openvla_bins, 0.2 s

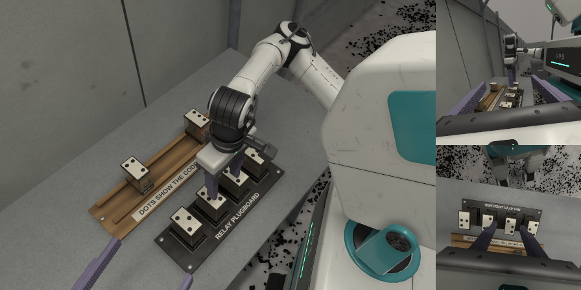R 14 87 773, -3 58 81, -67 59 -45, 68. L -112 193 543, 43 -68 59, 90 33 -27, 128. Base. Camera 878, 2 -58 -81

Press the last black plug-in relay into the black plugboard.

128 128 127 128 128 128 135 128 128 128 128 128 128 255 128 128 128
